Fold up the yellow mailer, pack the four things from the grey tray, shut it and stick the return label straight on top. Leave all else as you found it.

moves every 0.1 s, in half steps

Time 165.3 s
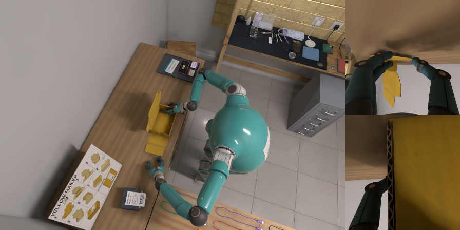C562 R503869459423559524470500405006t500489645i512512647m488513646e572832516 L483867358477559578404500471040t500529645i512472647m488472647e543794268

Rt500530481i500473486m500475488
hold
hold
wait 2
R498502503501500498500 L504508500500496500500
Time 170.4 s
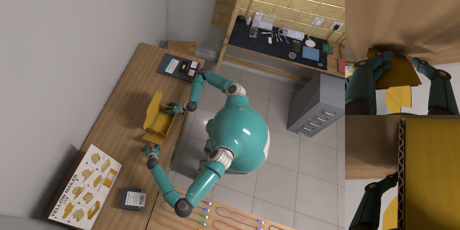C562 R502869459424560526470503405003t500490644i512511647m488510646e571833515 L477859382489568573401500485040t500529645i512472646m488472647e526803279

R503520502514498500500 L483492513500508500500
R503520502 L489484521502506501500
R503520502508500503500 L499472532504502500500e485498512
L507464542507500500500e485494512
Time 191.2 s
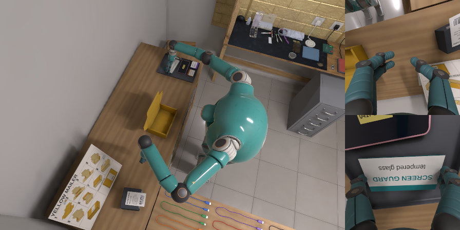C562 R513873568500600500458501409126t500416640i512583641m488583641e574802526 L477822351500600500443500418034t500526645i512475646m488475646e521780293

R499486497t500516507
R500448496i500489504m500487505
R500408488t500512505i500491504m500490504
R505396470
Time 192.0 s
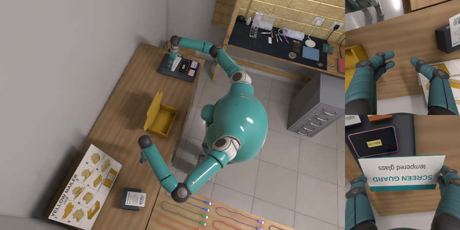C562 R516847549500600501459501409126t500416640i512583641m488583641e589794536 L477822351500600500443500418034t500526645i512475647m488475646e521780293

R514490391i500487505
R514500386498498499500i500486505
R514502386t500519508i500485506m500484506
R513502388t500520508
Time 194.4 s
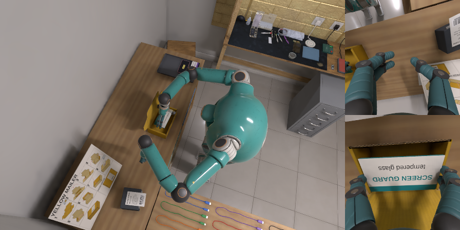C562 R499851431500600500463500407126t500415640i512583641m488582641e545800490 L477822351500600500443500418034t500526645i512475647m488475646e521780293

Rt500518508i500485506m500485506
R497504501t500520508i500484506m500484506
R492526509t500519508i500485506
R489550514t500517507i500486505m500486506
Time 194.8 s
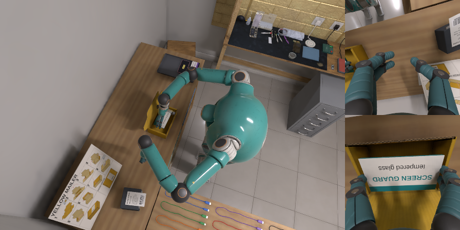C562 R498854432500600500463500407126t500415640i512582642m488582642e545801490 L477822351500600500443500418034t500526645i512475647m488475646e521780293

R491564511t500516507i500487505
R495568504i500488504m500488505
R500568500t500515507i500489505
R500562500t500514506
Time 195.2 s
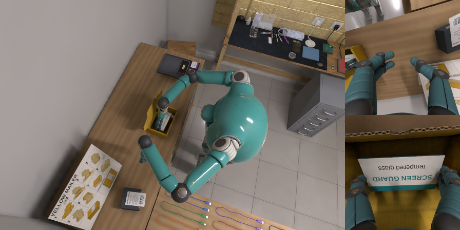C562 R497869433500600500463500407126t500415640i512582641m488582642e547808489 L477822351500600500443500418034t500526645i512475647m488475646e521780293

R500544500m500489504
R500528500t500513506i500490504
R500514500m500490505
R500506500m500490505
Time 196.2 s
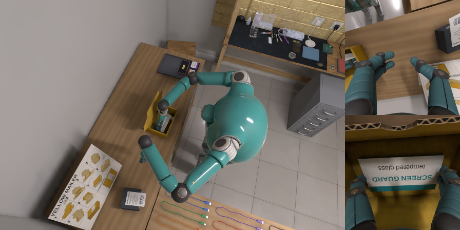C562 R497874433500600501463501407126t500415640i512582642m488582642e548811488 L477822351500600500443500418034t500526645i512475647m488475646e521780293

hold
hold
R500500500
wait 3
Rt500517507m500488505
R500502500t500508504i500494503m500494503
Rt500499500i500501500m500501500
R500504500t500498499i500502499m500502499
Rt500497498i500502498m500502498
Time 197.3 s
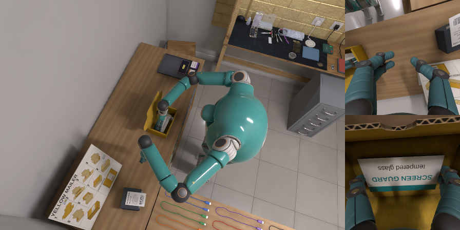C562 R497874433500600501463501407126t500413639i512584641m488584641e548811488 L477822351500600500443500418034t500526645i512475647m488475646e521780293

Rt500497497i500503497m500503497
Rt500495495i500507494m500507494
Rm500507495
Ri500504498m500504497
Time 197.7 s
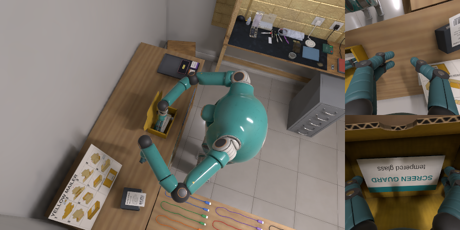C562 R497874433500600501463501407126t500408634i512589636m488589636e548811488 L477822351500600500443500418034t500526645i512475647m488475646e521780293

Rt500499500i500501500
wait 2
Rt500501500
Rt500501500
R500498500
hold
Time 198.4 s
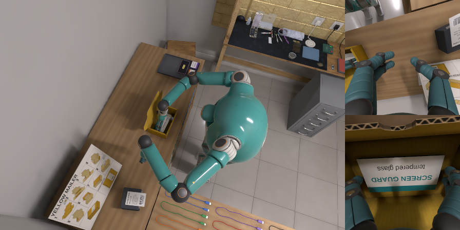C562 R497874433500600501463500407126t500409635i512591636m488590636e548811488 L477822351500600500443500418034t500526645i512475647m488475646e521780293

hold
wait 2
R500484500
R502460501
R503430499
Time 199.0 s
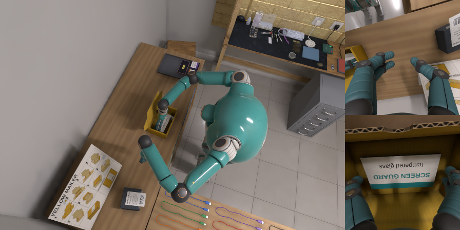C562 R497872433500600501463500407126t500409635i512590636m488590636e547809489 L477822351500600500443500418034t500526645i512475647m488475646e521780293

R504406498498500499500
R504400498
R506414499
R504444498
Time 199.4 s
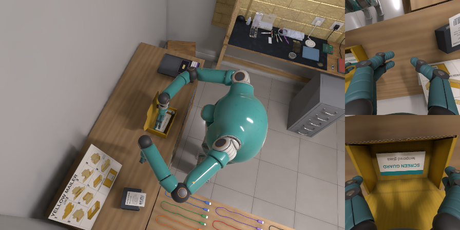C562 R498853433500600500463500407126t500409635i512590636m488590636e545801491 L477822351500600500443500418034t500526645i512475646m488475646e521780293

R500476500
hold
hold
R503500507t500499500i500499501
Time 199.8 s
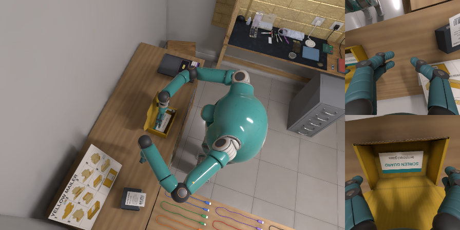C562 R498848433500600500463500407126t500409635i512590636m488590636e545799491 L477822351500600500443500418034t500526645i512475647m488475646e521780293

R518500542t500501501i500498502m500499501
R534498582500498500500t500510506i500491505m500492505
R543498605t500503502i500497502m500499501
R545498606t500510506i500491505m500493504
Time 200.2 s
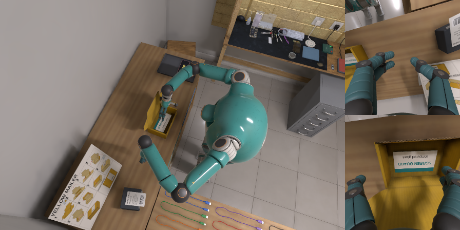C562 R503847444500600500464500407126t500413638i512586639m488587638e552800504 L476822351500600500443500418034t500526645i512475647m488475646e521780293

R544498603t500497498i500501499m500502499e562492586
R542498602502498501500t500498499i500502499m500501500
R542496602
R541498604
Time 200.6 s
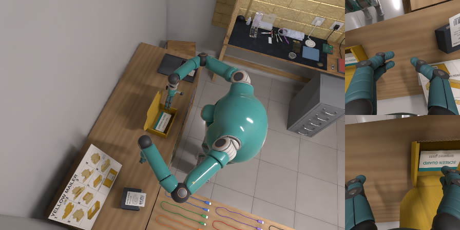C562 R512847466499600500465500406126t500413638i512585639m488587638e567799522 L476822351500600500443500418034t500526645i512475647m488475646e521780293

R540498605501498498500m500499500
R539498604
R534498604
R530500606
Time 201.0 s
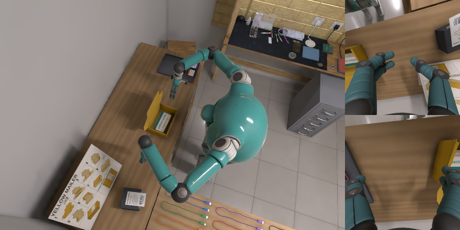C562 R522846492500600500466500406126t500412637i512586639m488586638e584795534 L477822351500600500443500418034t500526645i512475647m488475646e521780293

R528500610
R527498609502498501500
R522498608
R522500608
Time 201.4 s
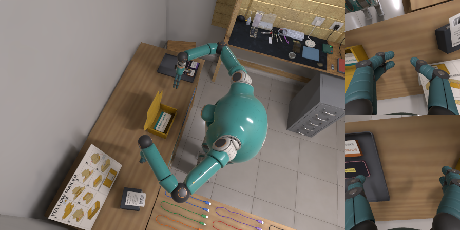C562 R528846515500600500466500406126t500412637i512586639m488586638e599789540 L477822351500600500443500418034t500526645i512475647m488475646e521780293

R521500610501498498500
R521500610
R521502610
R524506609502500501500
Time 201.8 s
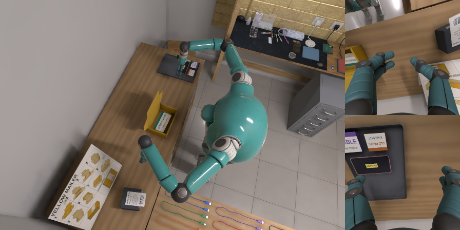C562 R533846539501600499467500406126t500412637i512586639m488586638e607785542 L477822351500600500443500418034t500526645i512475647m488475646e521780293

R523514606502498501500e521488504
R520524604e509496501
R516538588
R514546568
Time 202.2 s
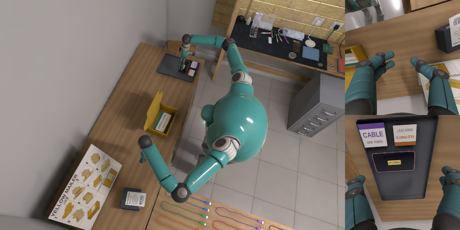C562 R537851560500600499468499405126t500412637i512586639m488586638e610785542 L477822351500600500443500418034t500526645i512475647m488475646e521780293

R508536536
hold
hold
R500498500
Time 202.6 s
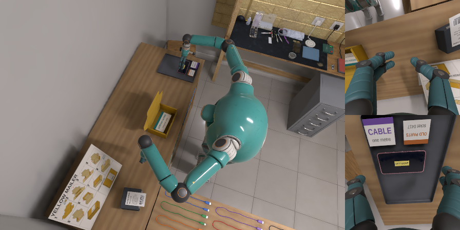C562 R538856565500600500468500405126t500412637i512586639m488586638e609787542 L477822351500600500443500418034t500526645i512475647m488475646e521780293

R500504500
R500526496499500502500
R502552489496500502500
R502564489
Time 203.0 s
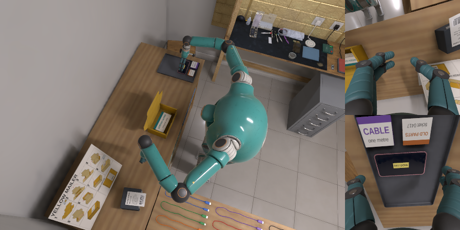C562 R539861563499600499468498405126t500412637i512586639m488586638e609790542 L477822351500600500443500418034t500526645i512475647m488475646e521780293

R503562492497500501500
R500550496
R499534497
R500518500
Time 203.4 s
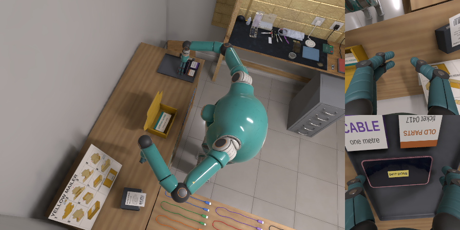C562 R539871562499600497468497405126t500411637i512586639m488586638e608795541 L477822351500600500443500418034t500526645i512475647m488475646e521780293

hold
hold
hold
hold
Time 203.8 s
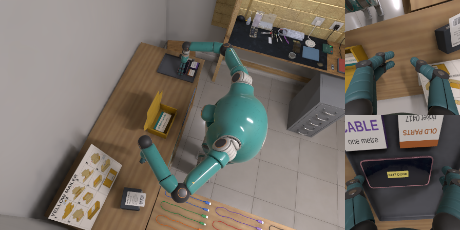C562 R539872562499600499468499405126t500411637i512586639m488586638e608795541 L477822351500600500443500418034t500526645i512475647m488475646e521780293

R502502501
R502498501t500502502
R499496494t500503502
R497496486
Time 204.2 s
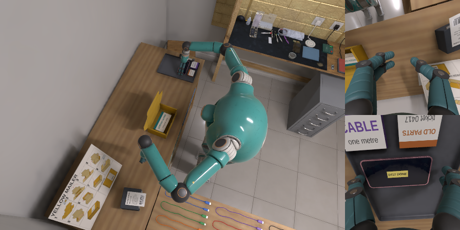C562 R538871561499600498468498405126t500412638i512586639m488586638e608795541 L477822351500600500443500418034t500526645i512475647m488475646e521780293

R496498483
R497500489t500500499
R499500494t500499499
hold
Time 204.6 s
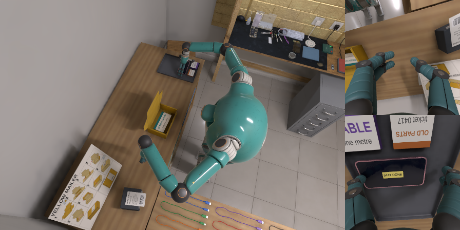C562 R538871559499600497468497405126t500413637i512586639m488586638e609795541 L477822351500600500443500418034t500526645i512475646m488475646e521780293

hold
Rt500499500
R500500500500502500500t500502502i500496503m500498502
R499498502500516500500t500511507i500488507m500490507
R501496503500530500500t500513508i500488507
R502494504498538499500t500512506i500488505m500488506
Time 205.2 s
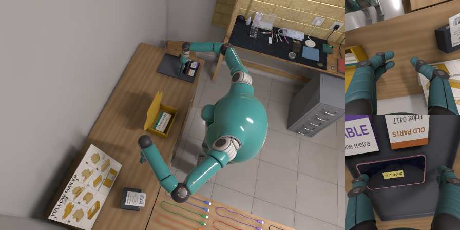C562 R538871560499600498458498409126t500420643i512578644m488580643e609795541 L477822351500600500443500418034t500526645i512475646m488475646e521780293

R502496504498538499500t500510503i500489502m500488503
R501496503498538499500t500508501i500488501m500489502
R501496503500538500500i500488500m500487501
R501494503500540500500t500504500i500488500m500488500
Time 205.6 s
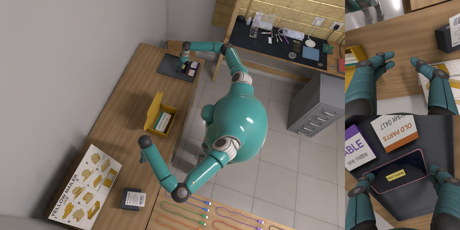C562 R538870560499600498434498425117t500430645i512563647m488566647e609795541 L477822351500600500443500418034t500526645i512475647m488475646e521780293

R502494504500538500500t500508500i500489500m500488500
R501494506498538499500t500510500i500495500m500489500e499490502
R500494504498538499500t500510500i500495500m500495500
R500494504500538500500t500509500m500496500
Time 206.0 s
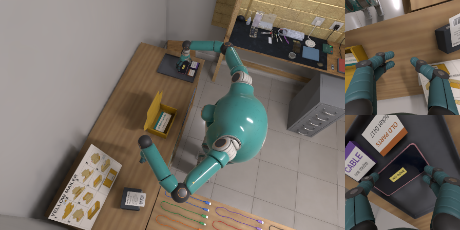C562 R538868561499600498415498447095t500440646i512553647m488552647e609793541 L477822351500600500443500418034t500526645i512475646m488475646e521780293

R502494504500538500500t500507500i500499500m500499500
R502494504500538500500t500505501i500493500m500492500
R502494504500538500500t500500499i500499500m500499500
R501494506498538499500t500503500i500497500m500497500
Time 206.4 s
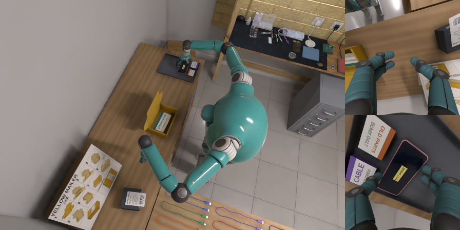C562 R539867562499600499404499473084t500447646i512549647m488548647e610793542 L477822351500600500443500418034t500526645i512475647m488475646e521780293

R500494504498538499500t500502500i500502500m500503500
R501496503500538500500t500502500m500502500
R501496503501538498500
R502494504499538497500
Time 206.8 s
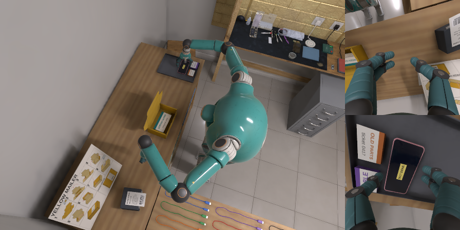C562 R539866563499600500400499502084t500449646i512550647m488550647e610793542 L477822351500600500443500418034t500526645i512475647m488475646e521780293

R501494503498538499500
R501494506500538500500
R501494506500534500500
R503496507500520500500
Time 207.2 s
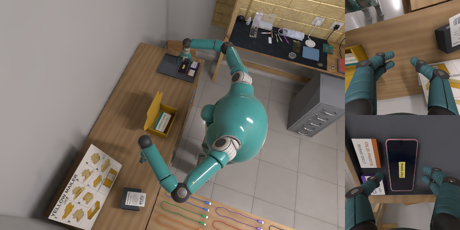C562 R539865564500600500404500529084t500449646i512550647m488550647e609792542 L477822351500600500443500418034t500526645i512475647m488475646e521780293

R502498508
R502504508
R501510503
R500516500
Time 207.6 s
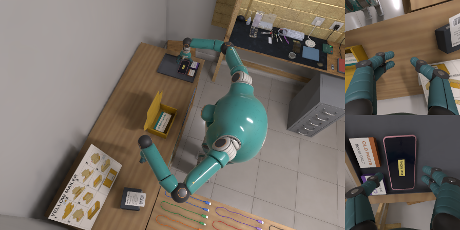C562 R540865565500600500405500532084t500449646i512550647m488550647e609793542 L477822351500600500443500418034t500526645i512475647m488475646e521780293

R500516500
R500516500
R500518500
R500522500
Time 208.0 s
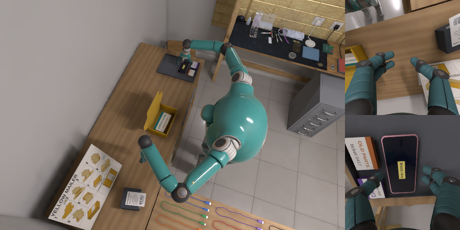C562 R540869565500600500405500531084t500449646i512550647m488550647e609795541 L477822351500600500443500418034t500526645i512475647m488475646e521780293

R500524500
R500518500
R500508500
R500504500
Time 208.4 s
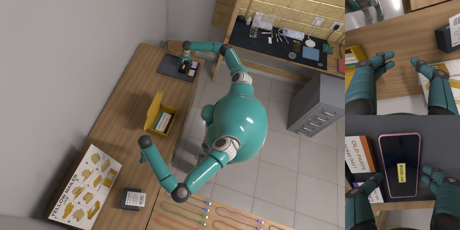C562 R540872565500600500405500531084t500449645i512550647m488550647e608796541 L477822351500600500443500418034t500526645i512475647m488475646e521780293

hold
hold
R500502500t500509500i500492500m500492500
R500500500t500502500i500499500m500499500
Rt500506500i500497500m500497500
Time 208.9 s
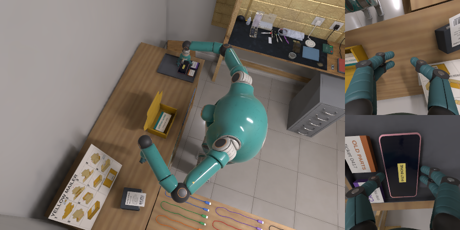C562 R540872565501600500405501531077t500452645i512546647m488546647e608796541 L477822351500600500443500418034t500526645i512475647m488475646e521780293

Rt500509500i500495500m500495500
Rt500511500i500493500m500493500
Rt500510500i500493500m500493500
Rt500510499i500491499m500491499
R498500499t500510499m500491499
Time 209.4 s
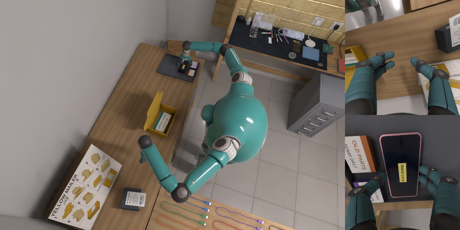C562 R540872565500600500405500531067t500458646i512542647m488542647e608796541 L477822351500600500443500418034t500526645i512475646m488475646e521780293

R496500488t500511499i500491499m500491499
R492500476
R492500479
R494502487
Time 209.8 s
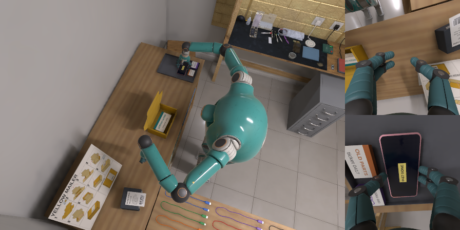C562 R539872562500600500405500531066t500458646i512542646m488542647e608796541 L477822351500600500443500418034t500526645i512475647m488475646e521780293

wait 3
Rt500505500i500496500m500496500
Rt500500501i500499500m500499500
Rt500498500i500502500m500502500
Rt500497500i500503500m500503500
Rt500497500i500504500m500504500
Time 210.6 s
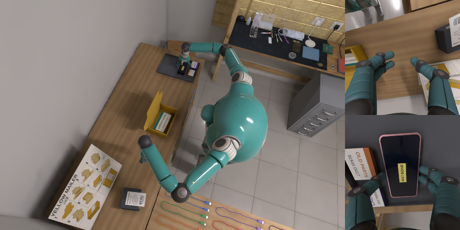C562 R538872561500600500405500531072t500456646i512544647m488545647e608797541 L477822351500600500443500418034t500526645i512475647m488475646e521780293

Ri500502500m500502500
Rt500498500
Rt500498500
hold
Rt500498500
R502490501
R501472498t500498500
R500460500
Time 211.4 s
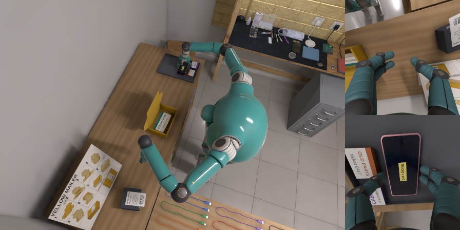C562 R538871561500600500405500531074t500454646i512545647m488545647e609795541 L477822351500600500443500418034t500526645i512475647m488475646e521780293

R500466500
R500480500
hold
hold
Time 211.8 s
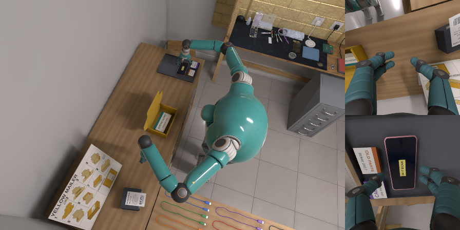C562 R538865561500600500405500531075t500453646i512545647m488545647e609793541 L477822351500600500443500418034t500526645i512475647m488475646e521780293

R500500500
hold
R500500500500492500500t500492500i500509500m500509500
R500500500500476500500t500483500i500517500m500517500
R500498500500466500500t500476500i500524500m500524500e499490502
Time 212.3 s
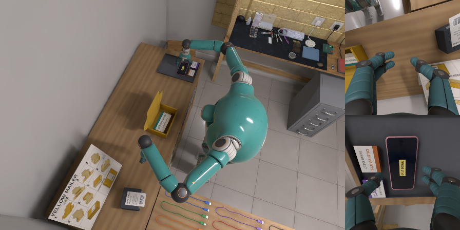C562 R538864561500600500403500524090t500446646i512553647m488553647e609793541 L477822351500600500443500418034t500526645i512475647m488475646e521780293

R500496500500462500500t500474497i500526497m500526497
R500496500502462501500t500476492i500526491m500526491
R500498500502460501500m500517492
R500498500500460500500t500489493
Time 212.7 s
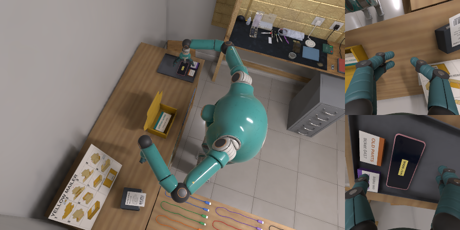C562 R538864561500600500400500495126t500416640i512583641m488583641e610791542 L477822351500600500443500418034t500526645i512475647m488475646e521780293

R500498500500462500500t500494497
R498498499501462498500t500498499
R500498500501462498500
R500498500500462500500
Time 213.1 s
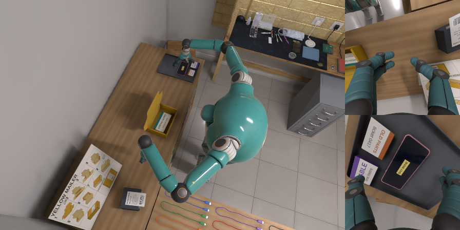C562 R538863561500600500406500467126t500411638i512587638m488587639e609791542 L477822351500600500443500418034t500526645i512475646m488475646e521780293

R502498501502462501500
R500498500502462501500
R500498500500462500500
R500496500500462500500
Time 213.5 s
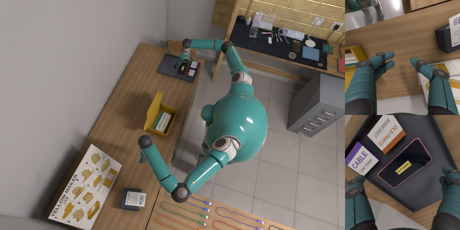C562 R538863561500600500419500441126t500412638i512587638m488587639e609791542 L477822351500600500443500418034t500526645i512475647m488475646e521780293

R500496500501462498500
R500498500501462498500
R500498500500462500500
R500498500502462501500
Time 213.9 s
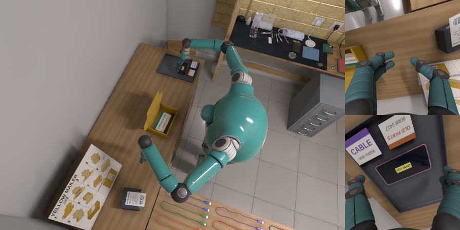C562 R538862561500600500439500421126t500412638i512587638m488587639e609791542 L477822351500600500443500418034t500526645i512475647m488475646e521780293

R500498500502462501500
R500498500500464500500
R500498500500464500500
R500498500501472498500
